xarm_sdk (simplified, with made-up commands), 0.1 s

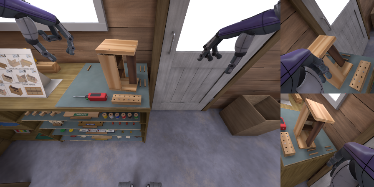R 441 -242 336, 0 0 -100, 82 58 0, 64, tips 15 2 126, 18 95 127, 4 68 118, -12 53 109. L 440 248 365, 0 0 -100, -82 57 0, 36, tips 15 -21 125, 24 -73 125, 6 -73 125, -10 -40 66. Base. Head 1 49. Camera 160 1 501, 66 1 -75, 1 -100 0
right.set_servo_cartesian([441.1, -241.7, 335.7, 179.8, 0.1, 125.2])
right.set_gripper_position(570)
right.move_thumb(14.7, 2.0, 126.2)
right.move_index(18.1, 94.7, 127.2)
right.move_middle(3.9, 68.2, 118.4)
right.move_ring(-11.8, 52.5, 108.5)
left.set_servo_cartesian([440.1, 248.2, 365.0, -180.0, 0.0, -124.6])
left.set_gripper_position(323)
left.move_thumb(14.9, -21.1, 124.7)
left.move_index(23.5, -72.5, 125.2)
left.move_middle(5.7, -72.6, 125.3)
left.move_ring(-9.6, -40.4, 65.7)
base.move(0.0, 0.0, 0.0)
head.move(0.6, 49.0)

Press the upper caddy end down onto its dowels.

right.set_servo_cartesian([441.3, -241.8, 336.0, 179.8, 0.1, 125.1])
right.set_gripper_position(850)
right.move_thumb(14.7, -11.8, 122.6)
right.move_index(20.7, 105.6, 124.1)
right.move_middle(4.0, 103.4, 125.3)
right.move_ring(-12.2, 102.9, 122.2)
left.set_servo_cartesian([440.2, 248.1, 365.0, -180.0, 0.0, -124.6])
left.move_thumb(14.3, -21.1, 124.6)
left.move_ring(-9.5, -40.4, 65.8)
base.move(0.0, 0.1, 0.0)
